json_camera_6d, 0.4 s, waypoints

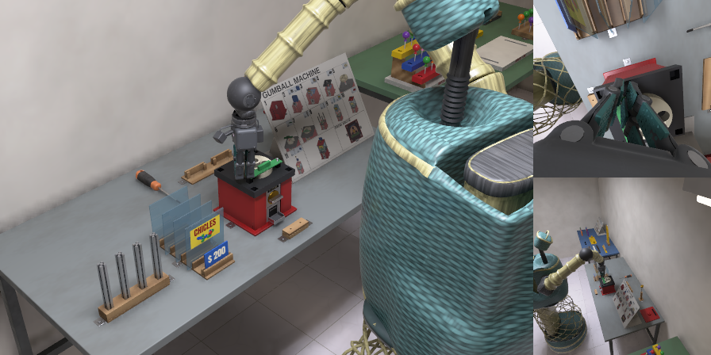R -61 -18 1851, -2 84 55, -22 -54 81, 8. Base. Camera 1191, 0 -83 -55
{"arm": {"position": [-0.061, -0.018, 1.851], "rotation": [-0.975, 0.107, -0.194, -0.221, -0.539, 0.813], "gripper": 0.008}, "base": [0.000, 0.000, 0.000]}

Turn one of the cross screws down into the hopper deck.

{"arm": {"position": [-0.057, -0.023, 1.862], "rotation": [-0.752, -0.380, 0.538, 0.659, -0.421, 0.624], "gripper": 0.000}, "base": [0.000, 0.000, 0.000]}
